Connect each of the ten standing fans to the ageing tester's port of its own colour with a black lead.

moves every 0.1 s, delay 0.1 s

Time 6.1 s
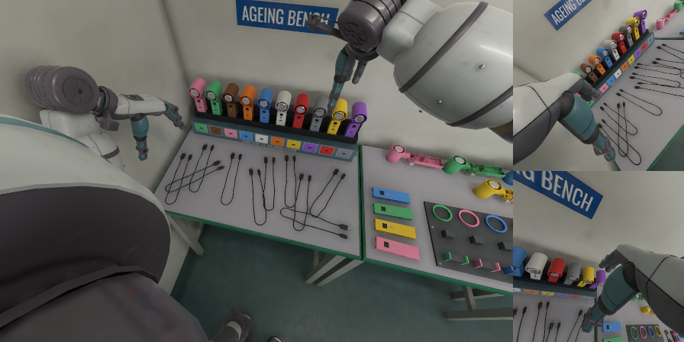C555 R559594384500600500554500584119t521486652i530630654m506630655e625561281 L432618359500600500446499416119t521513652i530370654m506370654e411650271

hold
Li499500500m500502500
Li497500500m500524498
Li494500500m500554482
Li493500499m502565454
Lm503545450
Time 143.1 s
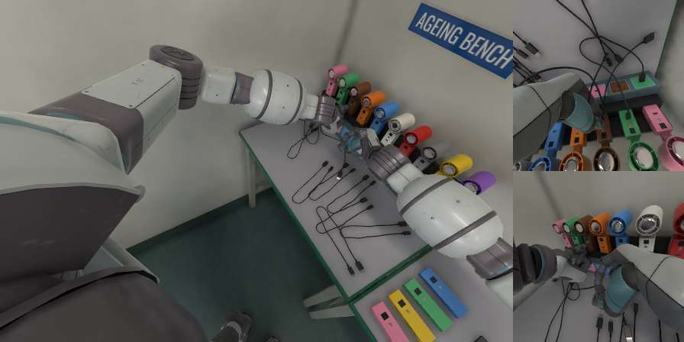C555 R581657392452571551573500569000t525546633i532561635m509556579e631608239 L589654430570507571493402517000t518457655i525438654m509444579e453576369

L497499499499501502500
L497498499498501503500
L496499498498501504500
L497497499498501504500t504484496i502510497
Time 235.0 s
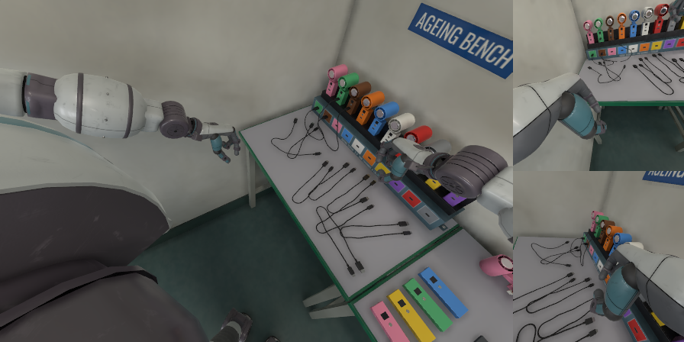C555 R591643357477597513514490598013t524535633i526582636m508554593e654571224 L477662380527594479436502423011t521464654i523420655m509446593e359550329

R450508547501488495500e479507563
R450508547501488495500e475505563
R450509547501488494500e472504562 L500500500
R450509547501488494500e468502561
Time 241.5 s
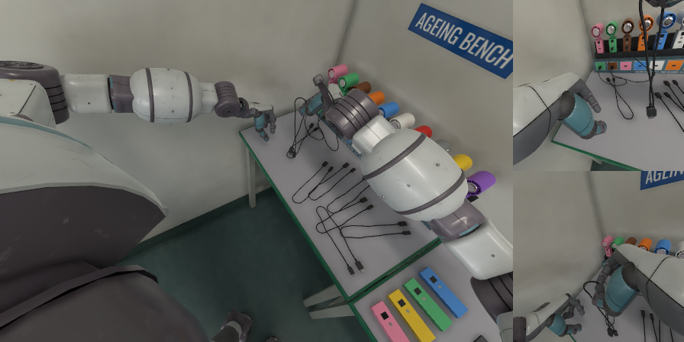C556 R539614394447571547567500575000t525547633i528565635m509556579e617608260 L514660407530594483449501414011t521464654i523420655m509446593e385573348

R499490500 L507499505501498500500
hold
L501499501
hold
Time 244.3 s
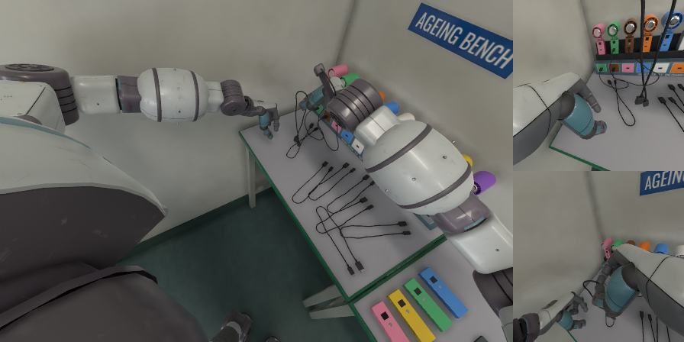C555 R539612395450574545567500574000t525547633i528565635m509556579e617605263 L516660409531594484450502413011t521464654i523420655m509446593e386574349

R504499510489500488500
R505498512487500486500e494468533
R505499513486500484500e491464536
R505497514485500483500
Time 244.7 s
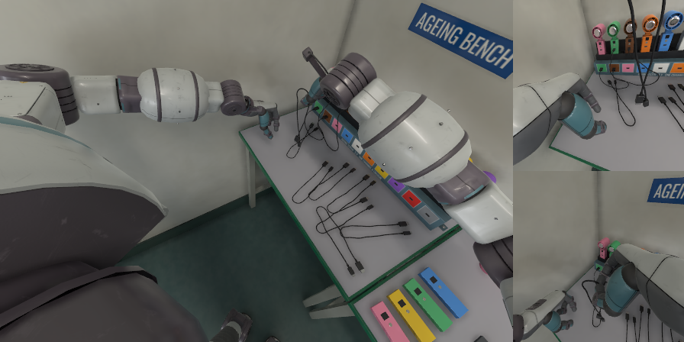C555 R542612399465589531567500575000t525547633i528565635m509556579e615593276 L516660409531594484450502413011t521464654i523420655m509446593e387574349

R505499513485500483500 L501500501
R505499513485500484500 L505498508
R505499513486500484500 L510495516
R504499512488500486500 L515493523
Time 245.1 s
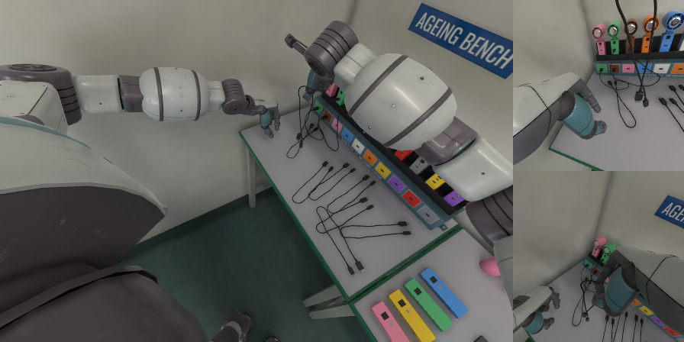C555 R545612403487598512566500575000t525547633i528565635m509556579e608581289 L518659412531594484450502413011t521464654i523420655m509446593e389574350

R503500510490501489500e482476522 L517494525
R503501507493501492500 L515495521
R502498505496500495500 L510496514
R501500501498500497500 L504498507
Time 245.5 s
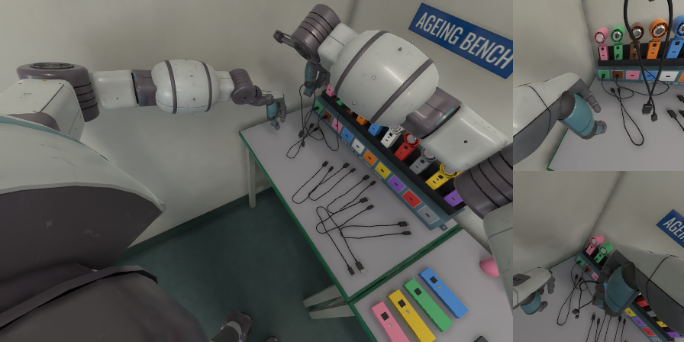C556 R546612406499600501567500574000t525547633i528564635m509556579e601573296 L524657420531594484450501413011t521464654i523420655m509446593e396576354

R500499500
hold
hold
R500500500
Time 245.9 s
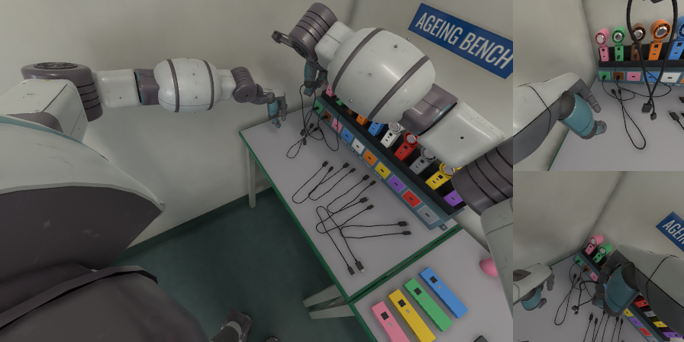C555 R546612406500600500567500574000t525547633i528564635m509556579e601573297 L524657421531594484450502413011t521464654i523420655m509446593e396576354

hold
hold
hold
hold
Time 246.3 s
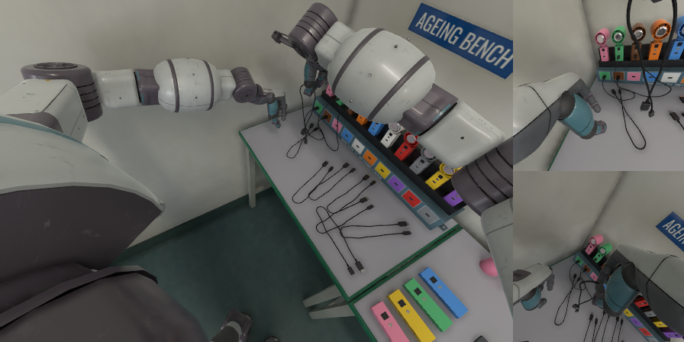C555 R546612406500600500567500574000t525547633i528564635m509556579e601573296 L524657421531594484450502413011t521464654i523420655m509446593e396576354

hold
hold
hold
hold
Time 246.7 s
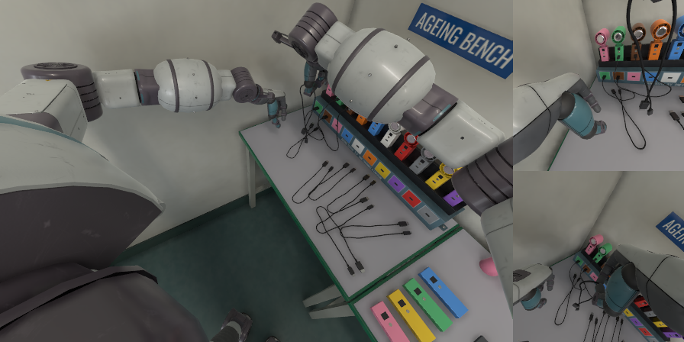C555 R546612406500600500567500574000t525547633i528564635m509556579e601573296 L524657421531594484450502413011t521464654i523420655m509446593e396576354

hold
hold
hold
hold
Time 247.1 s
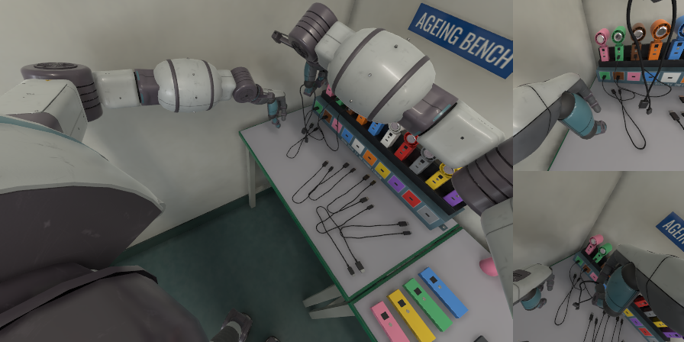C555 R546612406500600500567500574000t525547633i528564635m509556579e601573296 L524657421531594484450502413011t521464654i523420655m509446593e396576354

hold
hold
R500485500
R500475500
R500494500
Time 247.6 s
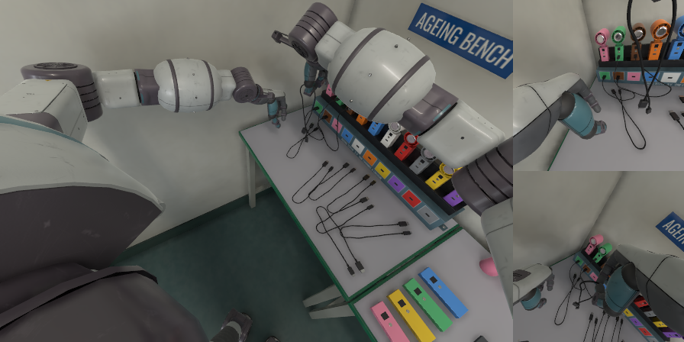C556 R546609406500600501567499574000t525547633i528564635m509556579e601571297 L524657421531594484450502413011t521464654i523420655m509446593e396576354

R500524499
R500512500e500504499
R500480501e502487503
R500487501e501491501
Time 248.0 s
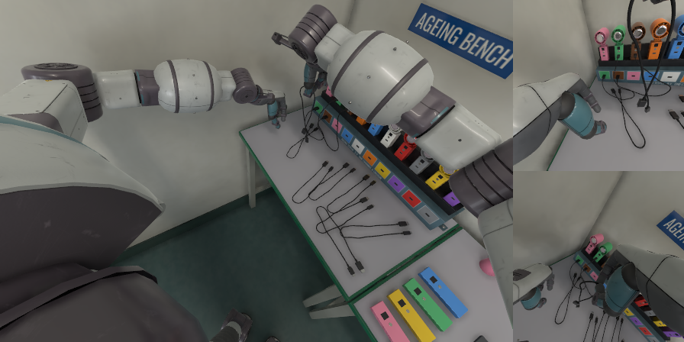C556 R546610406500600500567500574000t525547633i528564635m509556579e601570297 L524657420531594484450502413011t521464654i523420655m509446593e396576354

R499525498e498512497
hold
R501505501
R501492502
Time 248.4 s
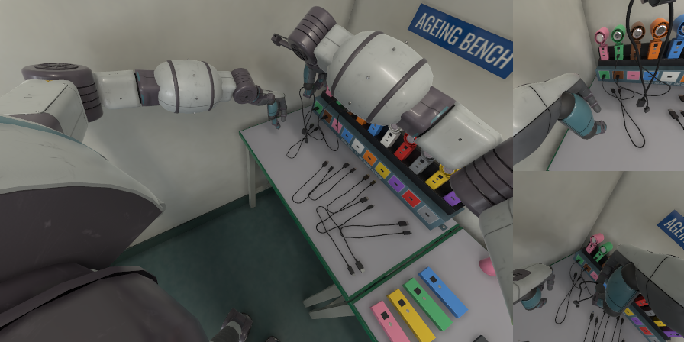C555 R546614406500600500567500574000t525547633i528564635m509556579e601573296 L524657421531594484450502413011t521464654i523420655m509446593e396576354

R500498499
hold
hold
hold
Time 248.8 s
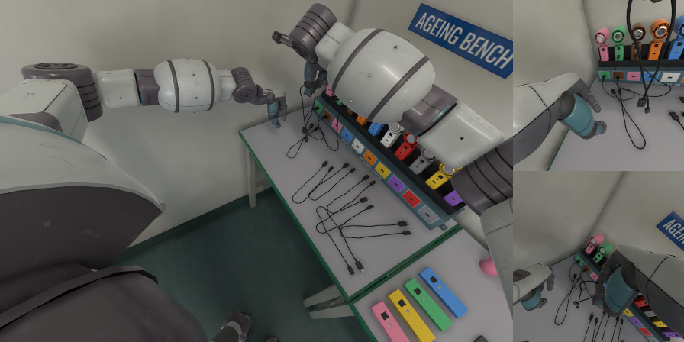C555 R546612406500600500567500574000t525547633i528564635m509556579e601573297 L524657421531594484450502413011t521464654i523420655m509446593e396576354

hold
hold
hold
R507502498501500500500
